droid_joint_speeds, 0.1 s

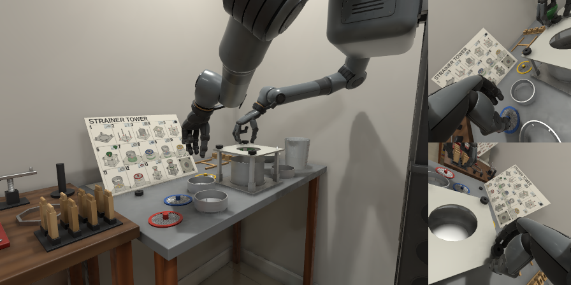R joints 14 51 -49 109 33 -44 16, 503 -160 157, 0 -4 -100, 78 63 -2, 36, tips 17 20 123, 26 73 125, 6 73 125, -13 40 66. L joints 7 59 -50 117 16 -45 46, 471 196 165, -2 2 -100, -94 35 2, 38, tips 17 -19 124, 26 -74 124, 6 -74 124, -13 -40 66. Torso joints 855. Base. Camera -35 775 312, 60 -79 -15, -80 -61 0

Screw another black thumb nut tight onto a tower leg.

[0.94, 0.35, -0.59, -0.31, 2.41, 0.16, -2.61, 0.63, 0.000, 0.000, 0.000, 0.000, 0.000, 0.000, 0.000, 0.000, 0.000, 0.000, 0.000, 0.000, 0.00, 0.00, 0.00, 0.00, 0.00, 0.00, 0.00, 0.60, 0.000, 0.000, 0.000, 0.000, 0.000, 0.000, 0.000, 0.000, 0.000, 0.000, 0.000, 0.000, 0.000, 0.000, 0.000, 0.00]
